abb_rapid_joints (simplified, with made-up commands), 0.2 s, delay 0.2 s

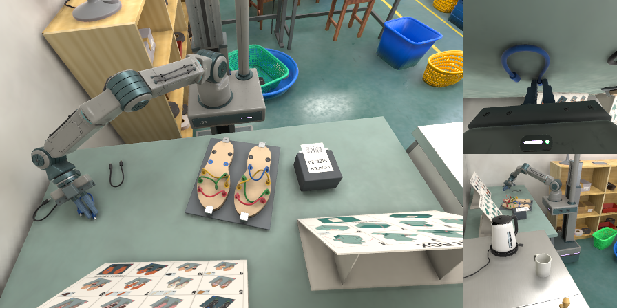R joints 34 65 -41 68 87 84 56, 576 -440 816, 63 39 -67, -53 85 0, 10. Torso joints 422. Camera 884 64 1516, -57 -2 -82, 8 99 -8
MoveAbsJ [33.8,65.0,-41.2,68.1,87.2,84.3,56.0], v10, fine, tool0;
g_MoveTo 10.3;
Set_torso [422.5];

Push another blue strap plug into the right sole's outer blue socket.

MoveAbsJ [33.6,64.4,-41.6,67.9,85.9,85.2,56.4], v20, fine, tool0;
g_MoveTo 0.0;
